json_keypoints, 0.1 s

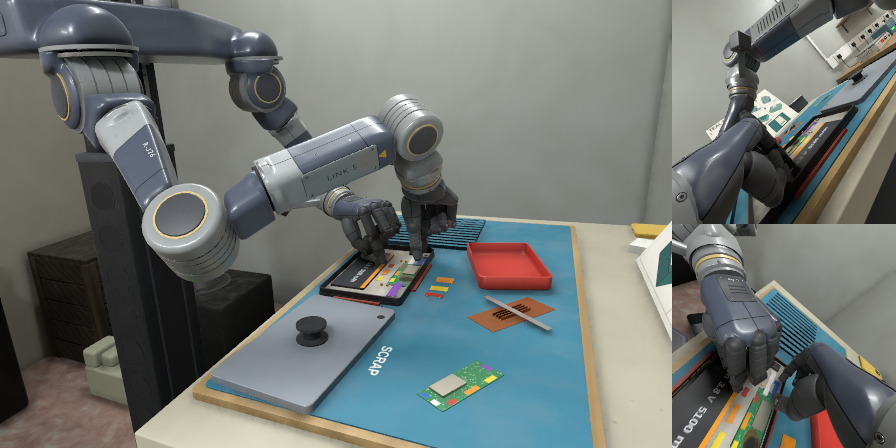R 505 -4 879, 0 0 -100, 0 100 0, 9, tips 15 29 124, 15 64 125, 6 43 74, -10 40 66, -22 40 59. L 445 -27 864, 55 -32 -77, -63 45 -64, 0, tips 21 -44 80, 17 -49 125, 6 -44 75, -10 -40 66, -22 -39 60. Base. Camera 683 -716 1140, -40 87 -28, 91 40 -5
{"right": {"points": [505.1, -4.2, 998.9, 505.3, -18.9, 878.9, 505.4, 10.4, 878.9], "thumb": [15.0, 29.3, 124.2], "index": [15.2, 63.8, 125.5], "middle": [6.2, 43.4, 74.1], "ring": [-9.9, 40.1, 66.2], "little": [-21.8, 39.5, 58.9]}, "left": {"points": [378.9, 11.6, 956.6, 438.7, -22.6, 857.8, 451.2, -31.6, 870.5], "thumb": [21.3, -44.5, 80.3], "index": [16.9, -49.5, 125.1], "middle": [5.8, -43.9, 74.5], "ring": [-9.7, -40.4, 65.9], "little": [-21.8, -39.3, 59.9]}, "base": [0.0, 0.0, 0.000]}

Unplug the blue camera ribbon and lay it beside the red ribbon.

{"right": {"points": [505.4, -3.5, 988.4, 505.3, -18.2, 868.4, 505.4, 11.0, 868.4], "thumb": [15.1, 29.2, 124.4], "index": [15.1, 63.4, 125.4], "middle": [6.0, 43.5, 73.8], "ring": [-9.9, 40.1, 66.3], "little": [-21.4, 39.5, 58.6]}, "left": {"points": [383.5, 10.8, 942.8, 441.4, -21.2, 842.1, 454.3, -30.3, 854.4], "thumb": [21.4, -44.6, 80.4], "index": [21.1, -29.6, 115.6], "middle": [5.8, -44.0, 74.5], "ring": [-9.7, -40.6, 66.6]}, "base": [0.0, -0.1, 0.000]}
